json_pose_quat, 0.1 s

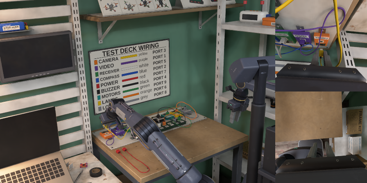R 288 -235 130, 21 0 -98, 0 -100 0, 27. L 747 281 81, 68 0 -73, 1 100 0, 15. Base. Camera -767 988 821, 81 -49 -32, -53 -84 -5
{"right": {"position": [0.288, -0.235, 0.130], "rotation": [0.001, -0.995, 0.000, -0.104], "gripper": 0.027}, "left": {"position": [0.747, 0.281, 0.081], "rotation": [0.367, 0.003, 0.930, 0.000], "gripper": 0.015}, "base": [0.000, 0.000, 0.000]}

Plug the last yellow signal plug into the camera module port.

{"left": {"position": [0.746, 0.280, 0.078], "rotation": [0.367, 0.002, 0.930, 0.000], "gripper": 0.000}}
